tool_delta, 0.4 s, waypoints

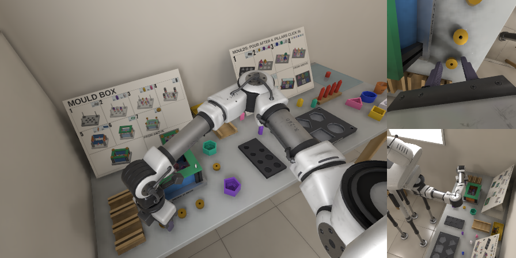R -154 577 242, 0 100 0, 82 0 -58, 45. Base. Camera 597, -7 67 74, 99 11 0

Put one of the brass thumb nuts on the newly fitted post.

R500500505500500500460 B500500500
